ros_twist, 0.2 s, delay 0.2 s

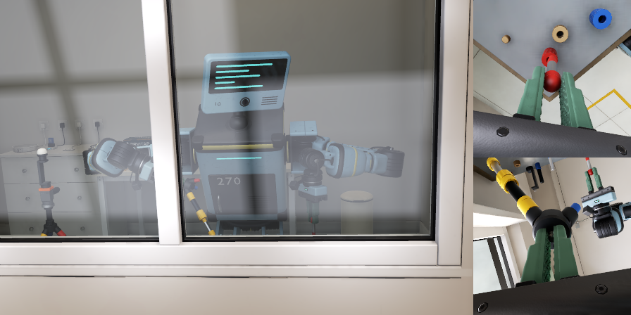R 520 -147 295, -2 90 -44, -100 1 6, 6. L 373 268 124, 2 1 -100, -86 -51 -2, 18. Base. Camera 2051 221 643, -98 -12 -17, -11 99 -4

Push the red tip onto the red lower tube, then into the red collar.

right_twist: {linear: {x: 0.000, y: 0.000, z: 0.000}, angular: {x: 0.00, y: 0.00, z: 0.00}}
right_gripper: {position: 0.000}
left_twist: {linear: {x: -0.007, y: 0.031, z: -0.044}, angular: {x: 0.01, y: 0.02, z: 0.00}}
left_gripper: {position: 0.000}
cmd_vel: {linear: {x: 0.000, y: 0.000}, angular: {z: 0.00}}
